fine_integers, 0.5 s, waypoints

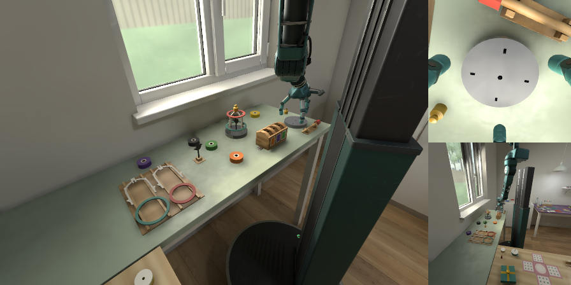R 22 -454 51, -1 0 -100, 64 77 0, 125, tips 0 -71 153, 61 35 153, -61 35 153. Base. Camera 68 514 481, 33 -78 -53, -93 -35 -8
2218,-45370,5127,-10732,-29453,16,12508,0,-7134,15261,6112,3529,15279,-6115,3531,15278,0,0,0

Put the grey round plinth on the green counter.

1897,-45163,1572,-10721,-29452,18,12490,0,-7098,15206,6152,3521,15274,-6152,3521,15274,-9,0,-5
